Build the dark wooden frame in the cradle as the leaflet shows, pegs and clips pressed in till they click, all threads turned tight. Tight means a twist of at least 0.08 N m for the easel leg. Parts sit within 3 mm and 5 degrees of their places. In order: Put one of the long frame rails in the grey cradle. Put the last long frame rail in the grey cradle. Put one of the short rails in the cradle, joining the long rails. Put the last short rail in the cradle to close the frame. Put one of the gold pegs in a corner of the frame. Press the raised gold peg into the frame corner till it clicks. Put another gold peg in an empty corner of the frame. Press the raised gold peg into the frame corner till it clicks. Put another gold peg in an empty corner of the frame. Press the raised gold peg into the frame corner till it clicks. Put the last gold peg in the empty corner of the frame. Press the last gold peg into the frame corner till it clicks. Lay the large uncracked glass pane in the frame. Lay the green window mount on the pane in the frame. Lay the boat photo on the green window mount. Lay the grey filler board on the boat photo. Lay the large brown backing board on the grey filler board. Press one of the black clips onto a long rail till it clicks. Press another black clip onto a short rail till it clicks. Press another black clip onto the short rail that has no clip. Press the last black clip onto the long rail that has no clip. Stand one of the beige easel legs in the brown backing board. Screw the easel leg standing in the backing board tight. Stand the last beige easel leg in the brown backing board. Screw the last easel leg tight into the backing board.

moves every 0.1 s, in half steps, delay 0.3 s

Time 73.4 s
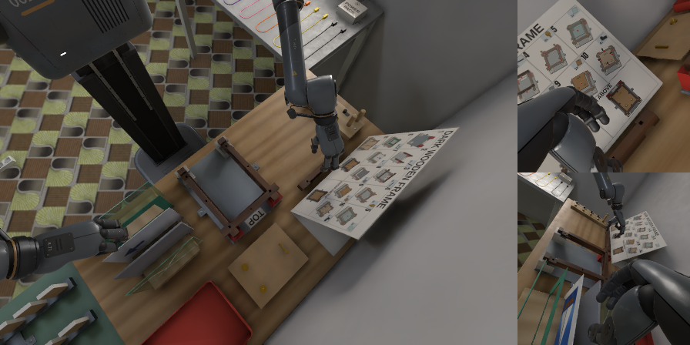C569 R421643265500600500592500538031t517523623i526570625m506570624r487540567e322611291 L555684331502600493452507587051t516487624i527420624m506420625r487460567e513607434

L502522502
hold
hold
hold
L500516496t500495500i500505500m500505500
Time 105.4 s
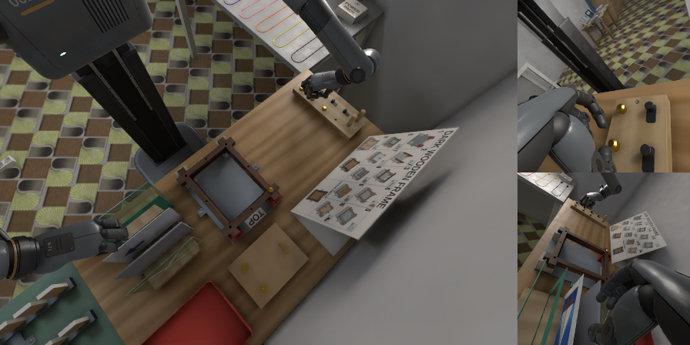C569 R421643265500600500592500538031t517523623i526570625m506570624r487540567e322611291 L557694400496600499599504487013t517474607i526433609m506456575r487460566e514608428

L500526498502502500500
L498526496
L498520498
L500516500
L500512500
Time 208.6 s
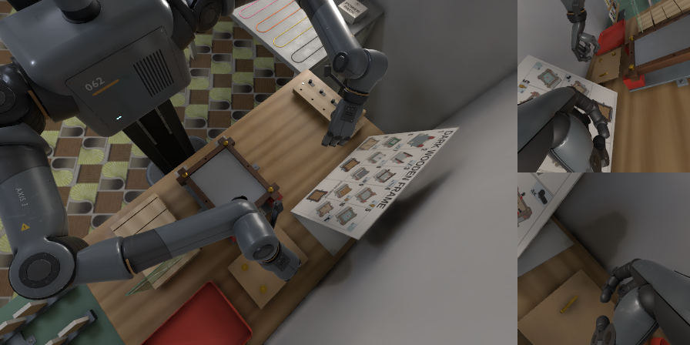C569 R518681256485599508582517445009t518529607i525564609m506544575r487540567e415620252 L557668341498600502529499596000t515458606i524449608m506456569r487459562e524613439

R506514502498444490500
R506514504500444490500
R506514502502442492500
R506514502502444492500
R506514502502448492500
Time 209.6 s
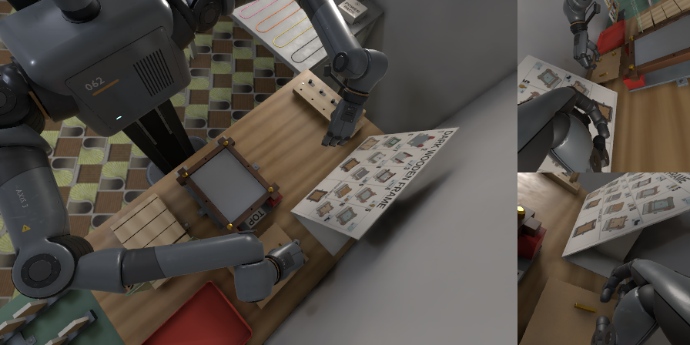C569 R522689257499600499590501543009t518529607i525564609m506544575r487540567e415622253 L557668341498600502529499596000t515458606i524449608m506456569r487459562e524613439

hold
hold
R508510508
R514522514502498500500
R514528516e522506512
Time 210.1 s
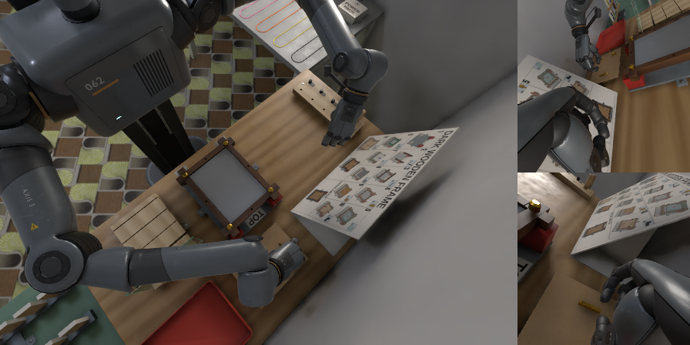C569 R522692258500600499587500550009t518529607i525564609m506544575r487540567e417624254 L556668341498600502529499596000t515458606i524449608m506456569r487459562e524613439

R512530516e520508512
R508526510500500500500
R502524502
R500518498
R500514500
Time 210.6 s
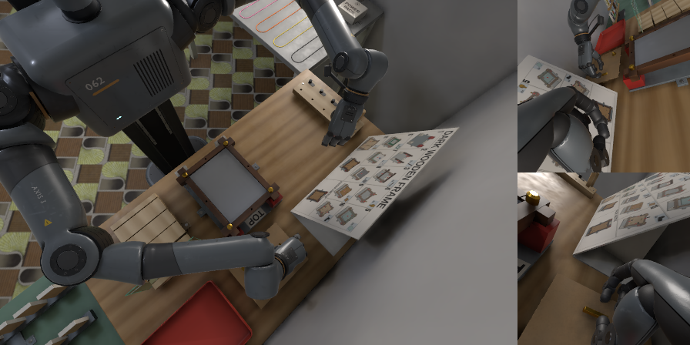C569 R525698261500600500586500551009t518529607i525564609m506544575r487540567e421626257 L557668341498600502529499596000t515458606i524449608m506456569r487459562e524613439

hold
hold
hold
Rt500505500i500495500
hold
hold
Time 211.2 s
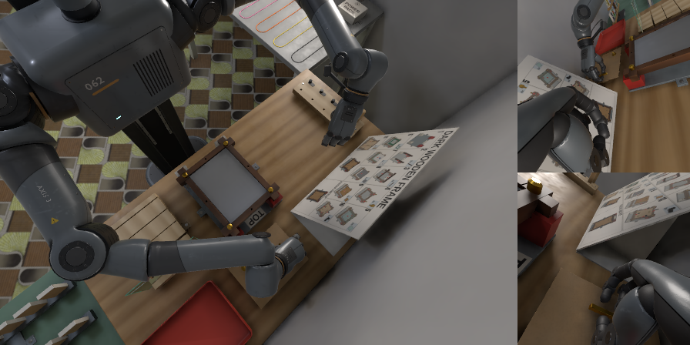C569 R526702261500600500586500551009t518529607i525564609m506544575r487540567e422628259 L557668341498600502529499596000t515458606i524449608m506456569r487459562e524613439

Ri500495500
Rt500501500i500495500
R498502500t500502500
Rt500503500i500495500
R500504500t500504500i500495500
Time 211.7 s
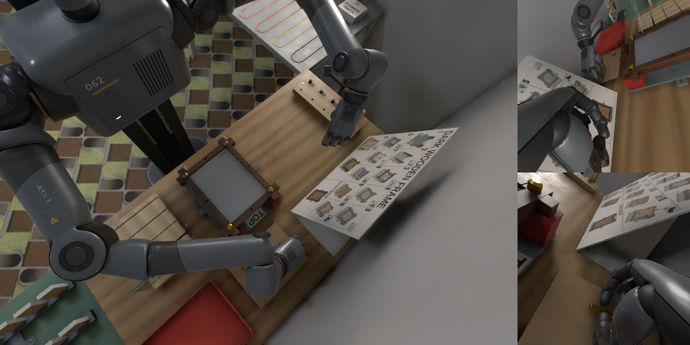C569 R526702261500600500586500551000t518534607i525557609m506544575r487540567e422628259 L557668341498600502529499596000t515458606i524449608m506456569r487459562e524613439

Rt500501499i500498499
Rt501507496i500494495m500500498r500500498
R500504498t502512493i499490492m500500497r500500497
Rt502514493i499488491
Ri499487492m500500497r500500497
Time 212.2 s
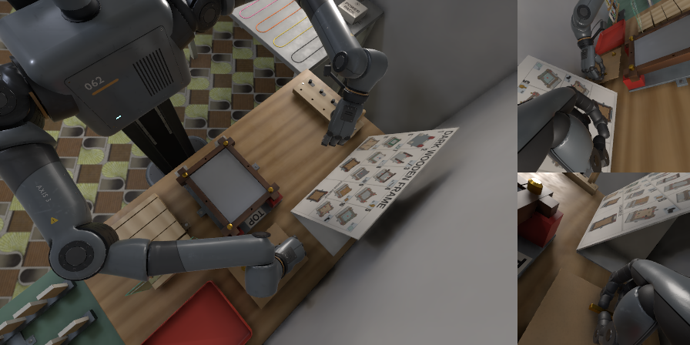C569 R526702261500600500586500551000t517535607i524553609m506544575r487540567e422629259 L556668341498600501529499596000t515458606i524449608m506456569r487459562e524613439

Rt502514494m500500497r500500497
Rm500500497
Rm500500497r500500497
hold
R498490498i499487491m500500497r500500497
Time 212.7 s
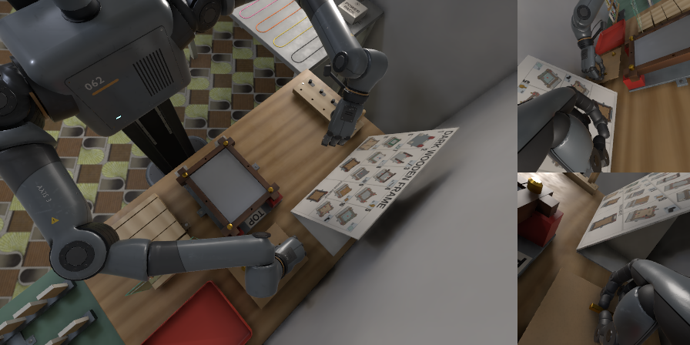C569 R526702261500600500586500551000t517536607i524553608m506544570r487540562e422629259 L556668341498600501529499596000t515458606i524449608m506456569r487459562e524613439

R492470494
R486442488m500500497r500501498
R480416484
R484400486
R490396492m500501499r500501499e484448478
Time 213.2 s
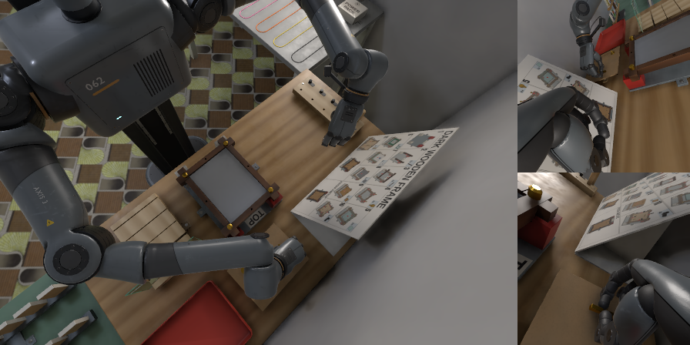C569 R524698260500600500586500551000t517537607i524553609m506544566r487540558e421628258 L557668341498600502529499596000t515458606i524449608m506456569r487459562e524613439

R498400498e492448484
R500410500e496458490
R500428500e500468494
R498448500502500502500
R498468500
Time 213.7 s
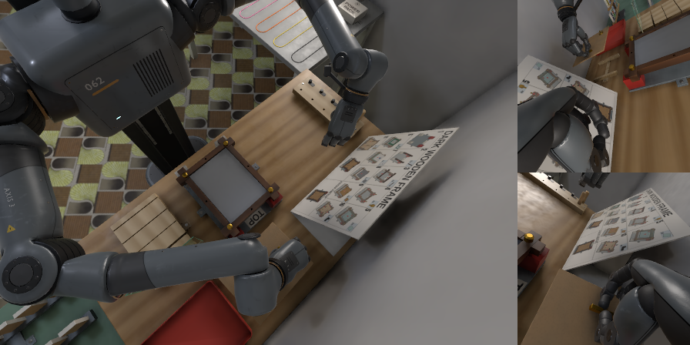C569 R522672258500600500586500551000t517537607i524553609m506545564r487542557e415616251 L557668341498600502529499596000t515458606i524449608m506456569r487459562e524613439

R500486500
hold
hold
hold
B496500500
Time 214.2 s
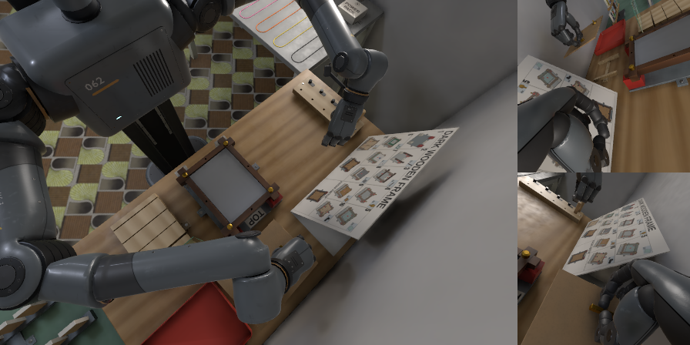C569 R522662258500600501586500551000t517537607i524553609m506545564r487542557e414610250 L557668341498600502529499596000t515458606i524449608m506456569r487459562e524613439

B486500500
B471500500
B457500501
B448500501
B444500501
R498496502498500500500 B444500501
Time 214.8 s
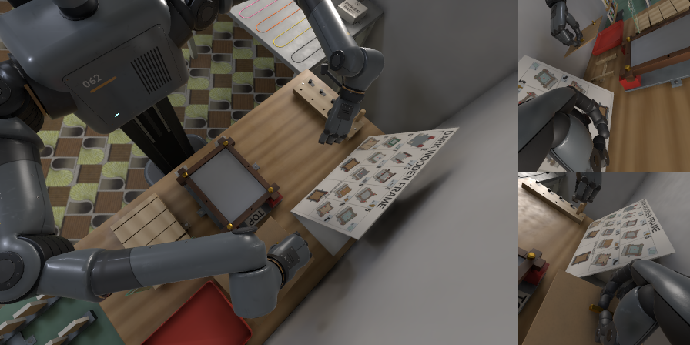C569 R519663261499600502586500551000t516537607i524553609m506545564r487542557e410611255 L553669345498600502529499596000t514458606i524449608m506456569r487459562e520613444

B449500501
R504504496 B457500501
B470500500
B485500500
Rt504513493i499486490r500501500
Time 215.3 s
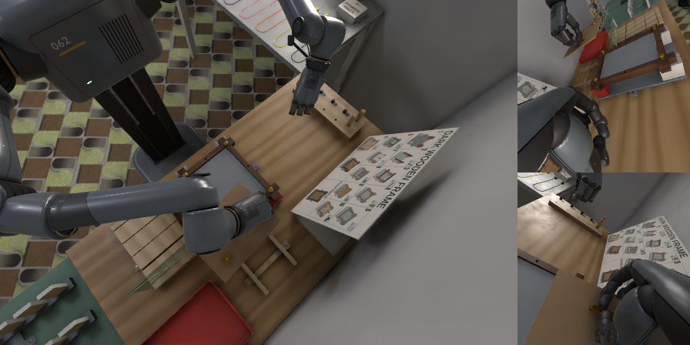C569 R498662284500600500586500551000t516537607i524553609m506545564r487542557e391610276 L532668368498600501529499596000t515458606i524449608m506456569r487459562e500613466

hold
hold
hold
hold
hold
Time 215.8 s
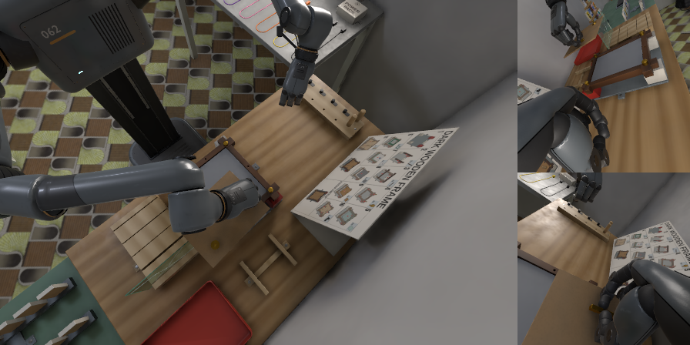C569 R493662290500600500586500551000t517537607i524553609m506545564r486543557e386610282 L527668374498600502529499596000t515458606i524449608m506456569r487459562e494613472

hold
hold
hold
R498474502
R498448502
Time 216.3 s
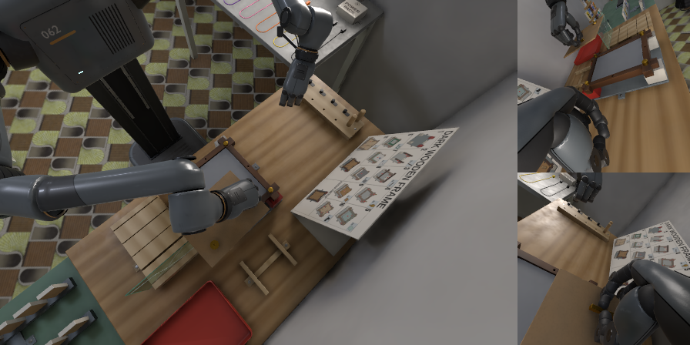C569 R493662290500600500586500551000t517536607i524553609m506545564r486543557e386610282 L527668374498600501529499596000t515458606i524449608m506456569r487459562e494613472

R498424502500506500500
R496418504500516500500
R498452506498532500500
R496504506498548502500e472482490
R496534508498556500500
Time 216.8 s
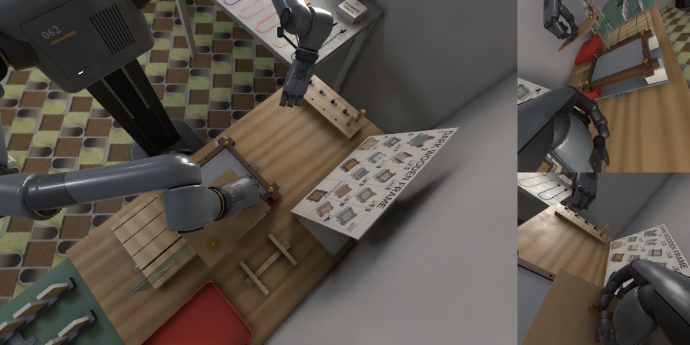C569 R493653290500600501587500550000t517536607i524553609m506545564r486543557e385607282 L527668374498600502529499596000t515458606i524449608m506456569r487459562e494613472

R498544508498558500500
R498548508498558500500
R498548508498558500500
R500548508498558500500
R500546506498558502500
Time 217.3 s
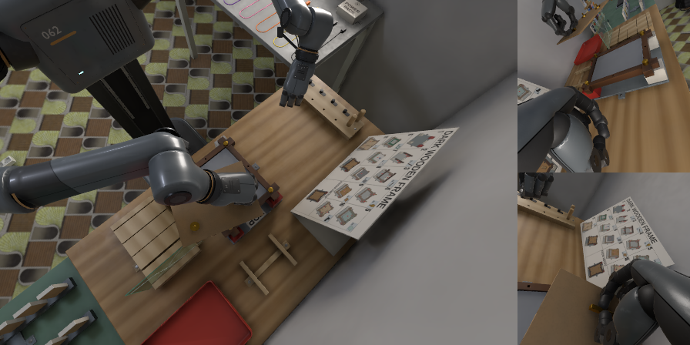C569 R492652292499600499600501509000t517536607i524553609m506545564r486543557e379603280 L527668374498600502529499596000t515458606i524449608m506456569r487459562e494613472

R498546508498558502500
R498546508498558502500
R500546508498558502500e540528520
R500546506498556502500e542524522
R498542506498552502500e540526524
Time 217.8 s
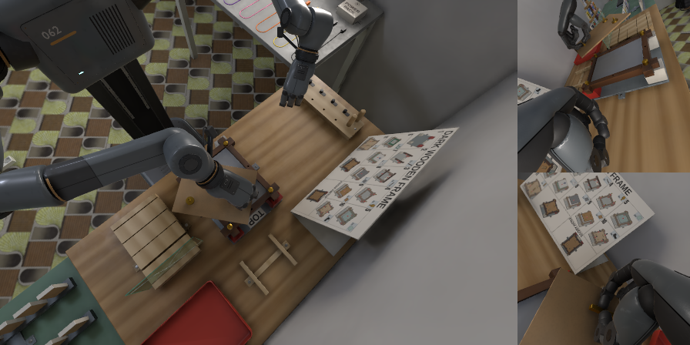C569 R491665294498600498589501455000t517536607i524553609m506545564r486543557e383611281 L527668374498600502529499596000t515458606i524449608m506456569r487459562e494613472

R498538506498544502500e536526524
R500534504500530502500e522520518
R500528502500516500500e514516512
R500516500e506508506
hold
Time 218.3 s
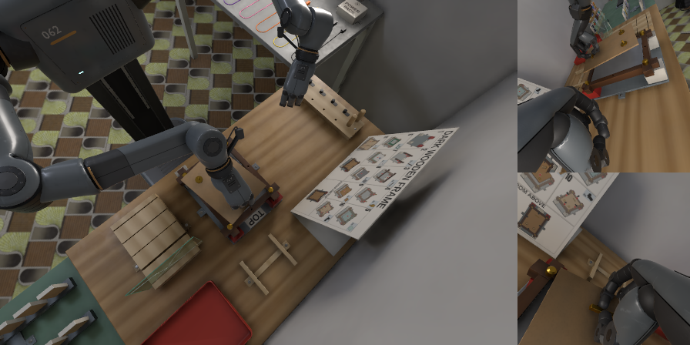C569 R491677296495600498557501418000t517536607i524553609m506545564r486543557e393618287 L527668374498600502529499596000t515458606i524449608m506456569r487459562e494613472

hold
hold
R498506502496502498500
R498514504490504496500
R498518504492504496500
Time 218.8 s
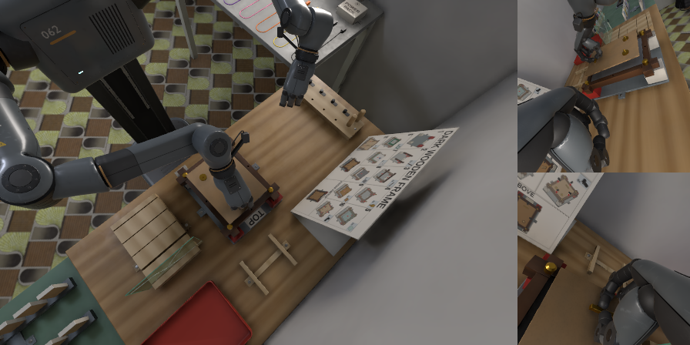C569 R491682296495600498551501414000t517536607i524553609m506545564r486543557e395620289 L527668374498600502529499596000t515458606i524449608m506456569r487459562e494613472

R500514504
R500508506
R500502508
R500500510
R500500508502500500500
